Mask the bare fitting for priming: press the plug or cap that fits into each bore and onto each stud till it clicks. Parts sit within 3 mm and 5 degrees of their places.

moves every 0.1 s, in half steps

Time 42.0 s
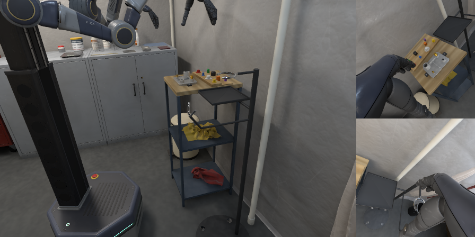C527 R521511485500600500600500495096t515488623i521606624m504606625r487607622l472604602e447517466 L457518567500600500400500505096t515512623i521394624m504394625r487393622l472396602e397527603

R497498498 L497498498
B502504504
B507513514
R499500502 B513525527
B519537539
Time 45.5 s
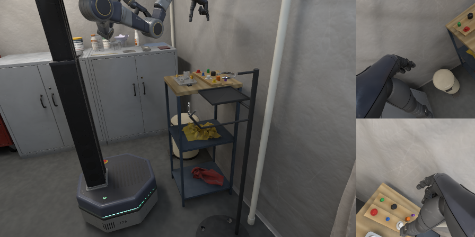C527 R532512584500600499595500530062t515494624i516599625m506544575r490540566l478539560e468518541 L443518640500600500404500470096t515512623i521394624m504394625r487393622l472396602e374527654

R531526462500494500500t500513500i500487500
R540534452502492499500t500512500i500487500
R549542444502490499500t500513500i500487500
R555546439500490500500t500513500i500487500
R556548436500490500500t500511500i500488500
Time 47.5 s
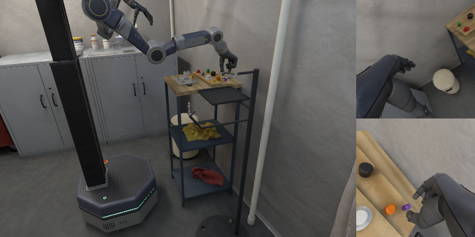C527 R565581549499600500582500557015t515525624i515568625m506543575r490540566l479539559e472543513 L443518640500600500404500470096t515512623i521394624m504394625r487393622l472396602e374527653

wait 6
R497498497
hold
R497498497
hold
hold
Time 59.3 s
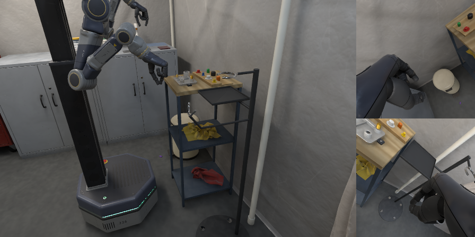C527 R478569479500600500596499530000t515541624i517552625m506544568r490541560l479540555e394564481 L443518640500600500404500470015t515474624i515433626m507456574r490460566l479461560e374527654

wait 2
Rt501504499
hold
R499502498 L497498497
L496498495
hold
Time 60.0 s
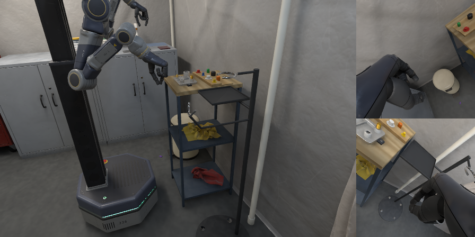C527 R478569479500600500596499530000t515541624i517552625m506544568r490541560l479540555e394564481 L443518640500600500404500471015t515474624i515433626m507456574r490460566l479461560e374527654

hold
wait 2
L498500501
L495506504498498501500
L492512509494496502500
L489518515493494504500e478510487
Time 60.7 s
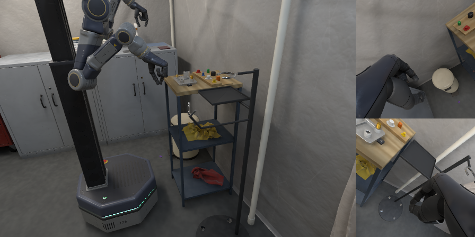C527 R478569479500600500596500530000t515541624i517552625m506544568r490541560l479540555e394564481 L442519641499600498405498469015t515474624i515433626m507456574r490460566l479461560e373528653

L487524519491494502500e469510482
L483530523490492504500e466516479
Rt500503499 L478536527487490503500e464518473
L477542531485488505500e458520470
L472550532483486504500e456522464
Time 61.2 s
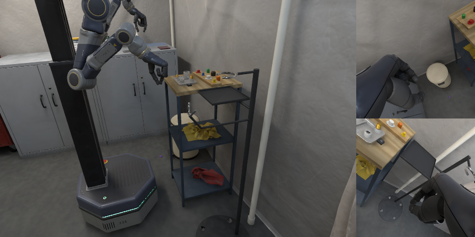C527 R478569479500600500596499530000t515541624i517552625m506544568r490541560l479540555e393563481 L437529648496599486408490462015t515474624i515433626m507456574r490460566l479461560e363533646

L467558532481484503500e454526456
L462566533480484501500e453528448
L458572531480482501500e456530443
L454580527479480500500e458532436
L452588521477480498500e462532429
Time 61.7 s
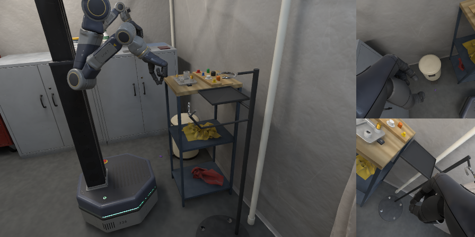C527 R478569479500600500596500530000t515541624i517552625m506544568r490541560l479540555e393563481 L427548656498594465416480450015t515474624i515433626m507456574r490460566l479461560e351541631

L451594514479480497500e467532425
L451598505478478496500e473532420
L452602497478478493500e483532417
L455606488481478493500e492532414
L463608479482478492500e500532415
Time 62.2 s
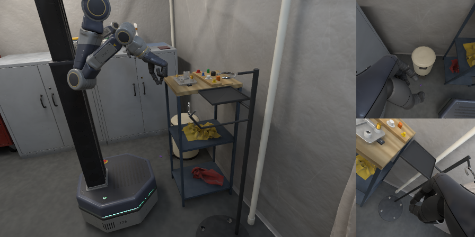C527 R478569479500600500596499530000t515541624i517552625m506544568r490541560l479540555e393563481 L414576657512584447426472439015t515474624i515433626m507456574r490460566l479461560e345550609

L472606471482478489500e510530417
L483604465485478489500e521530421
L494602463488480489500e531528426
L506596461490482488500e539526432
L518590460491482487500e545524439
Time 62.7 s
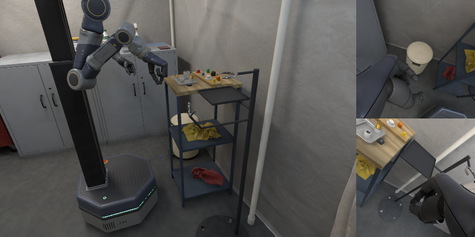C527 R478569479500600500596499530000t515541624i517552625m506544568r490541560l479540555e393563481 L412605647533573440436471429015t515474624i515433626m507456574r490460566l479461560e352558587

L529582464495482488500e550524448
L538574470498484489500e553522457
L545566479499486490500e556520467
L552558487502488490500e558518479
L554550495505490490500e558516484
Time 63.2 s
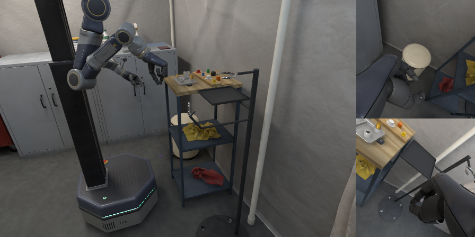C527 R478569479500600500596499530000t515541624i517552625m506544568r490541560l479540555e393563481 L424625640550567444444476421015t515474624i515433626m507456574r490460566l479461560e367564576

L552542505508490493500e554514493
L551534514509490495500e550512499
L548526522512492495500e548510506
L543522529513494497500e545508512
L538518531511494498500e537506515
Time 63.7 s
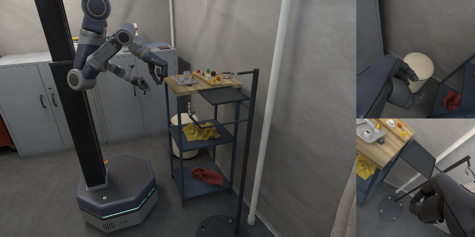C527 R478569479500600500596499530000t515541624i517552625m506544568r490541560l479540555e393563481 L437634644557568454449485415015t515474624i515433626m507456574r490460566l479461560e381567577

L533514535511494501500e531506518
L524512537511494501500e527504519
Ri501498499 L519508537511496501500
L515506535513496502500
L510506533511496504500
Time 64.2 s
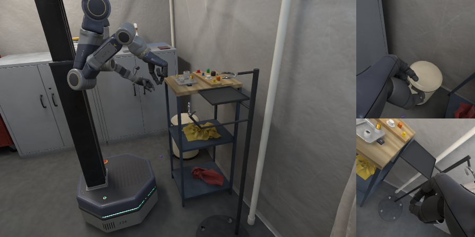C527 R478569479500600500596499530000t515541624i517553625m506544568r490541560l479540555e393563481 L445637654559572464453494412015t515474624i515433626m507456574r490460566l479461560e389569583

L506504529508498503500
L503502524507498502500
L501500520507498502500
Ri500497499 L499500514
L498500507
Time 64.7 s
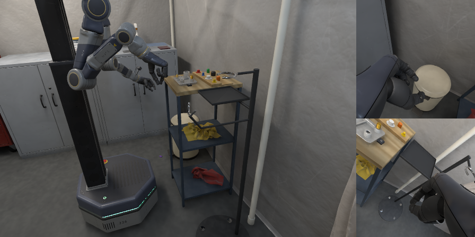C527 R478569479500600500596500530000t515541624i517553625m506544568r490541560l479540555e393563481 L446639662557576470454500411015t515474624i515433626m507456574r490460566l479461560e392569586

hold
Le492500499
hold
hold
hold
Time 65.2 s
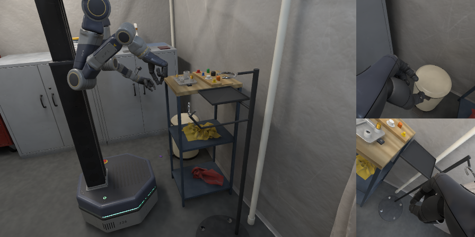C527 R478569479500600500596500530000t515541624i517553625m506544568r490541560l479540555e393563481 L446639662557576470454500411015t515474624i515433626m507456574r490460566l479461560e391569587

R499502498 L500502500
R499508498e504510502 L500508500e500508500
R499516498e507520502 L500514500e499518498
R499522498e506526500 L499520498e497524497
R500526500e503528500 L497526500e499528498
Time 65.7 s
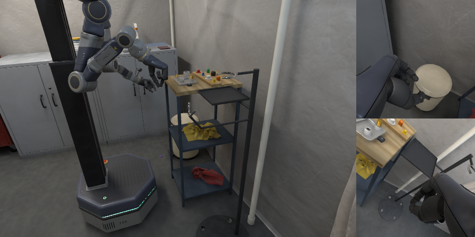C527 R478572479500600500596500530000t515541624i517553625m506544568r490541560l479540555e394567481 L446642662557576470454500411015t515474624i515433626m507456574r490460566l479461560e391572587

R500532500e503534500 L498532501e500532500
R497538500e500538500 L500538500e500538500
R497544500e496540498 L499544498e502542499
R499550498e492538497 L499548498e503542500
R499552498e489536496 L500550500e503542503
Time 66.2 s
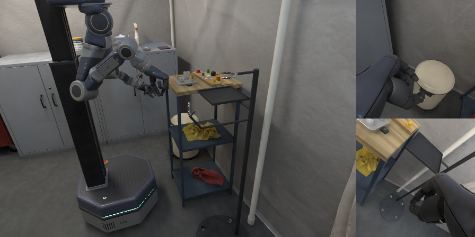C527 R478584479500600500596500530000t515541624i517553625m506544568r490541560l479540555e392577480 L446654662557576470454500411015t515474624i515433626m507456574r490460566l479461560e392583587

R499546498e495538497 L498546501e501542502
R499540498e502542499 L499540498e499542498
R499542498e500542500 L499540498e499542498
R497542500e500542500 L499542498e499542498
R497540500e503544500 L500542500e499542498
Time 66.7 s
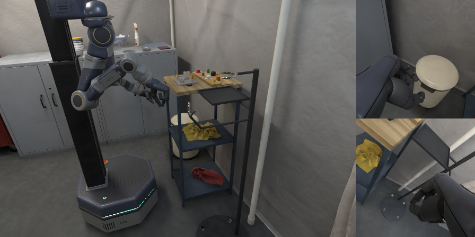C527 R478597479500600500596500530000t515541624i517553625m506544568r490541560l479540555e391588480 L446666662557576470454500411015t515474624i515433626m507456574r490460566l479461560e392595587

R499540498e503544500 L500540500e499542498
R500542500e502542499 L499542498e502542499
R500544500e500542500 L499544498501500502500e502542499
R499542498e503542500 L500540500e499542498
R499542498e500542500 L498540501e500542500
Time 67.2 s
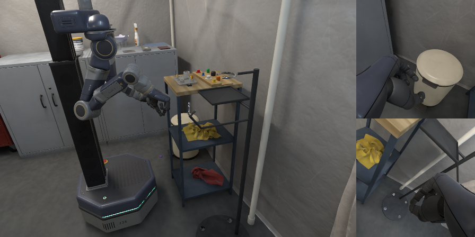C527 R478608479500600500596500530000t515541624i517553625m506544568r490541560l479540555e392600480 L446677662557577471454500411015t515474624i515433626m507456574r490460566l479461560e392607587

R497540500i500496499e503542500 L497540500e500542500
R497542500e500542500 L499542498e500542500
R499540498t501504499e503544500 L499540498e499542498
R499542498i501497499e503542500 L500540500e500542500
R500540500e503542500 L500540500e500542500
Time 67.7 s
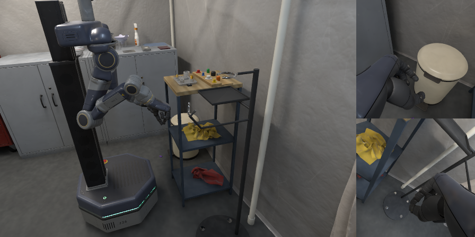C527 R478619479500600500596500530000t515541624i517552625m506544568r490541560l479540555e392612480 L446689662557577471454500411015t515474624i515433626m507456574r490460566l479461560e392618587

R499542498e499540498 L500542500e501540502
R499542498t500503499e500540500 L500540500e500540500
R499540498e503542500 L500538500e499540498
R500540500e503542500 L497540500e500542500
R498538501e503542500 L499540498e500540500
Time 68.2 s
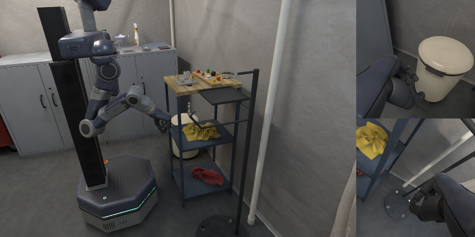C527 R478632479500600500596500530000t515541624i517553625m506544568r490541560l479540555e392624480 L446702662557577471455500411015t515474624i515433626m507456574r490460566l479461560e392630587

R499540498e500540500 L500540500e500540500
R499542498e499540498 L500540500e500540500
R499542498e499540498 L500540500e500542500
R500542500e502542499 L499540498e500540500
R500540500e503542500 L499540498e500540500
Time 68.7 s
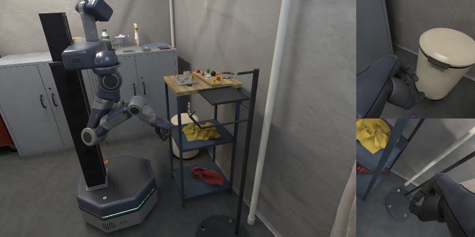C527 R478644479500600500596500530000t515541624i517553625m506544568r490541560l479540555e391635480 L446713662557577471455500411015t515474624i515433626m507456574r490460566l479461560e392641587

R497538500e503542500 L499538498e500540500
R497540500e501542502 L500540500e500540500
R499540498e503542500 L500540500e498542501
R499542498e502542499 L500542500e498542501
R500542500e502542499 L499540498e500542500
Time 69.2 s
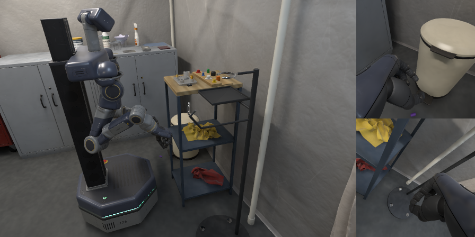C527 R478654479500600500596500530000t515541624i517553625m506544568r490541560l479540555e392647480 L446724662557577471454500411015t515474624i515433626m507456574r490460566l479461560e392653587

R500542500e502542499 L500540500e500540500
R499540498e501542502 L500540500e500540500
R499538498e504542502 L498538501e500540500
R500532500e510544502 L500532500e497540497
R498526501e517546504 L499526498e496538495
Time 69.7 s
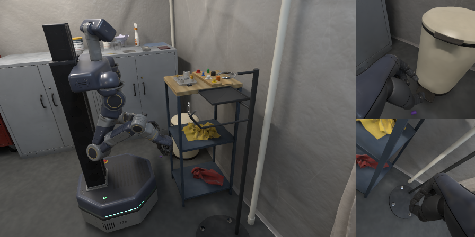C527 R478666479500600500596499529000t515541624i517553625m506544568r490541560l479540555e393659480 L446736662557577471454500411015t515474624i515433626m507456574r490460566l479461560e392665587

R497520500e511532504 L499520498e499528496
R499514498e503516500 L500514500e500516500
R500508500e499506498
Re499500498
hold
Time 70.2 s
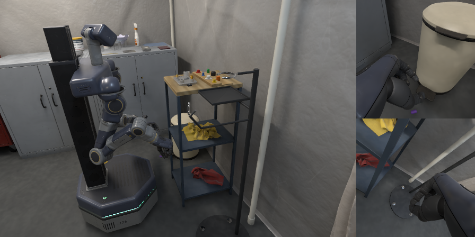C527 R478669479500600500596499530000t515541624i517553625m506544568r490541560l479540555e394664481 L446739662557577471455500411015t515474624i515433626m507456574r490460566l479461560e391669586

R499500498
hold
hold
R499504498 L500502500
R499510498e500508500 L500510500e501508502
R500520500e503522500 L499520498e500520500
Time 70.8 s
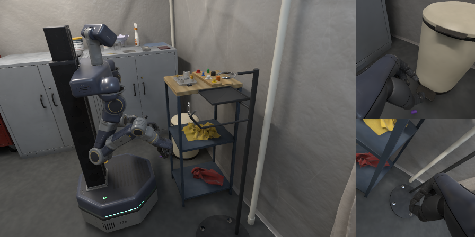C527 R478670479500600500596500530000t515541624i517553625m506544568r490541560l479540555e393664481 L446740662557577471455500411015t515474624i515433626m507456574r490460566l479461560e391670587

R500530500e504534499 L499530498e500532500
R500538500e502540499 L500538500e500538500
R497546500e493538498 L500546500e501542504
R497552500e486536496 L498550501e502542506
R500550500e492538497 L500548500e503542503
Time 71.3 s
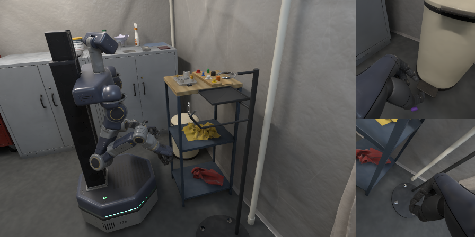C527 R478682479500600500596500530000t515541624i517553625m506544568r490541560l479540555e392674480 L446751662557577471454500411015t515474624i515433626m507456574r490460566l479461560e392680587

R500544500e500542500 L500542500e500542500
R499542498i500498499e499542498 L499544498e500542500
R499542498e499542498 L499544498e500542500
R500542500e500542500 L500542500e500542500
R500540500e504542502 L500538500e500542500
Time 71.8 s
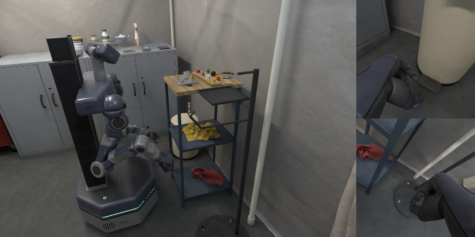C527 R478694479500600500596500530000t515541624i517553625m506544568r490541560l479540555e391685480 L446764662557577471454500411015t515474624i515433626m507456574r490460566l479461560e392692587

R499540498e503542500 L500538500e500540500
R499540498e500540500 L500540500e500540500
R500538500e503542500 L500538500e500540500
R500538500e503542500 L500538500e499540498
R499542498i501497499e499540498 L499542498e500540500
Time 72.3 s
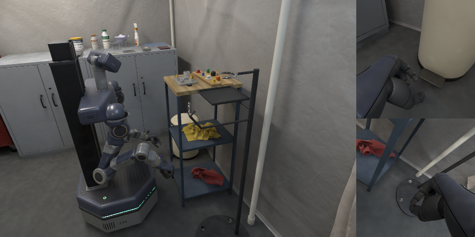C527 R478704479500600500596500530000t515541624i517553625m506544568r490541560l479540555e392697480 L446774662557577471454500411015t515474624i515433626m507456574r490460566l479461560e392703587

R499542498e500540500 L499542498e500540500
R500540500e502540499 L500538500e500540500
R498538501e503542500 L500538500e500540500
R498540501e501542502 L500540500e500542500
R500540500e503542500 L500540500e500542500
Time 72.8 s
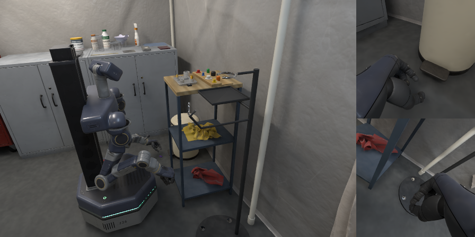C527 R478717479500600500596500530000t515541624i517553625m506544568r490541560l479540555e392708480 L446787662557577471454500411015t515474624i515433626m507456574r490460566l479461560e392715587

R499536498e508544501 L500534500e497540497
R499526498e517546504 L500526500e495538494
R500516500e514530504 L500516500e497524497
hold
hold
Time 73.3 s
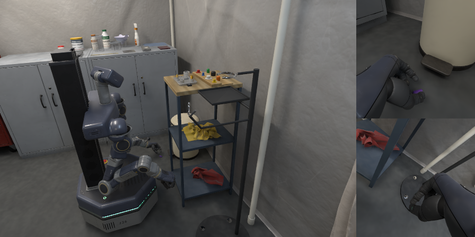C527 R478723479500600500596500530000t515541624i517553625m506544568r490541560l479540555e394717481 L446793662557577471455500411015t515474624i515433626m507456574r490460566l479461560e391723586

hold
hold
Lt500498500i500501500
L500504500
L500510500
L500512503499502498500
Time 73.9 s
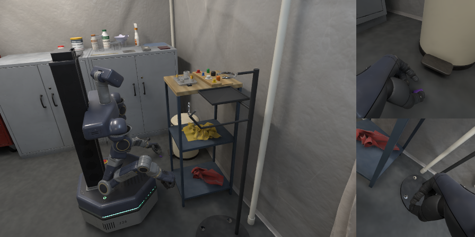C527 R478723479500600500596500530000t515541624i517553625m506544568r490541560l479540555e394717481 L446794662557577471454500411012t515472624i515434626m507456574r490460566l479461560e392722587

L500510503
L500510500500502500500
L500510500
L501510502
L501510502502502499500
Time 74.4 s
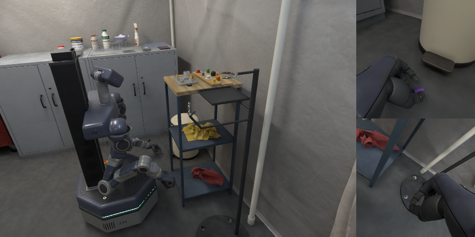C527 R478723479500600500596500530000t515541624i517553625m506544568r490541560l479540555e394717481 L446797663557576470453500412012t515472624i515434626m507456574r490460566l479461560e393722590

L500512500
L500510500
Ri500497499 L501510502
L500510500
L500510500
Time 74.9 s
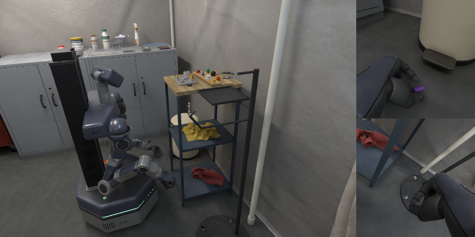C527 R478723479500600500596500530000t515541624i517553625m506544568r490541560l479540555e394717481 L447800663557576469452500412012t515472624i515434626m507456574r490460566l479461560e395722592

L500510500
L500510500
L500510500
L498512501
L500510500
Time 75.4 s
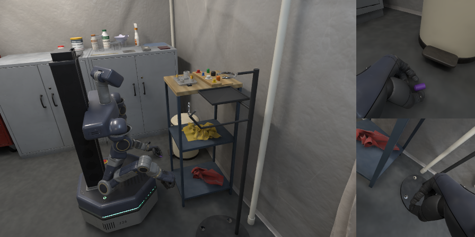C527 R478723479500600500596500530000t515541624i517553625m506544568r490541560l479540555e394717481 L446803663557576469452500412012t515472624i515434626m507456574r490460566l479461560e396722594

L500506500
hold
hold
Lt499496500i500506500
Lt499495500
Li500508500
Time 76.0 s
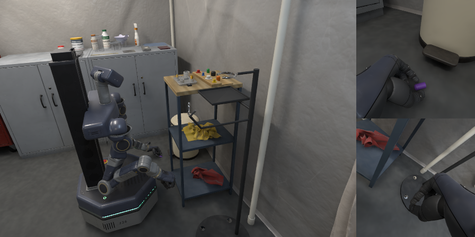C527 R478723479500600500596500530000t515541624i517553625m506544568r490541560l479540555e394717481 L446804663557576470452501412009t516470625i515436626m507456574r490460566l479461560e396722595

Lt499494499i501509499
Lt499494499i501508499
Lt499494499i501507499
Lt500495499i501504499
Lt500490497i502509497m500500498r500500498l500499498
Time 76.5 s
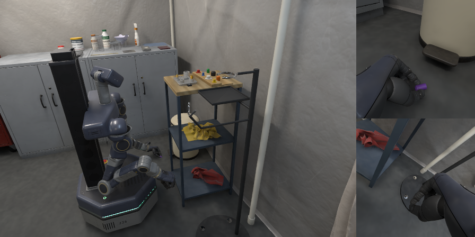C527 R478723479500600500596500530000t515541624i517553625m506544568r490541560l479540555e394717481 L446804663557576469452500412004t516469625i516444626m507456574r490460566l479461560e396722595

Lt500484495i502513495m500500497r500500497l501500497
Li502514494m500500497l501500497
Lt500484495i502515494m500500497r500500497l501499497
Lm500500497r500500497l501499497
Lm500500497
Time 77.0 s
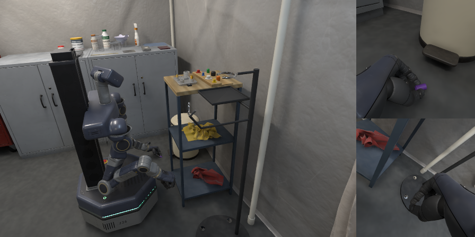C527 R478723479500600500596500530000t515541624i517553625m506544568r490541560l479540555e394717481 L446804663557576469452500412002t516468625i516445625m507456569r490460561l479460555e396722595

Lm500500497r500500497l500500498
hold
Lm500500497r500499497l500500498
L500500500
L500494500t501484495m500500497r500499498l500499498
Ri500496499 L500484500
L500466500t501488497i502510497m500499498r500499499
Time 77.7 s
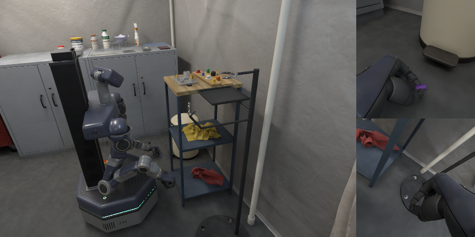C527 R478723479500600500596500530000t515541624i517553625m506544568r490541560l479540555e394717481 L446802663557576470452500412002t515467625i516445625m507456564r490459557l478459551e395722594

L502448499500502500500t501492498i501506498l500499500
L500430497503504500500i501507498m500500501r499499500
Ri501497499 L499414496507506502500l500500501
L498404491515512505500t501491498i501509497
L499398487524518506500t501490497i502511496
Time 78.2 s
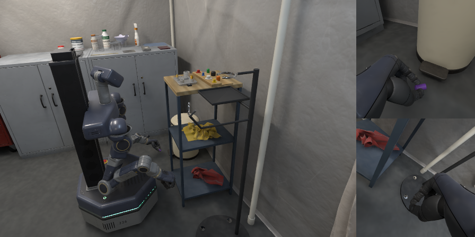C527 R478723479500600500596500530000t515541624i517553625m506544568r490541560l479540555e394717481 L446782662553580472448505415002t515467625i516444626m507456564r490458557l478459552e389722583

L498396483529522506500t501488496i502513495m500499499l500500499
L496396480531522508500t502487496i503513495r500499499
L495398476528522508500t502485495i503514495
L495398476528522508500t502484495m500500499
L493398477528522508500i501515494
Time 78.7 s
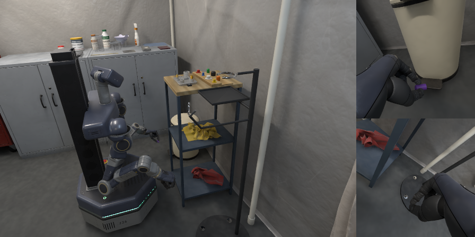C527 R478723479500600500596500530000t515541624i517553625m506544568r490541560l479540555e394717481 L444754657542590486431522431002t516466624i518445626m507455563r490457556l478459551e383721574

L493398477528522508500
L495400476528522508500
L495400476528522508500
L495400476528522508500
L493400477528522508500
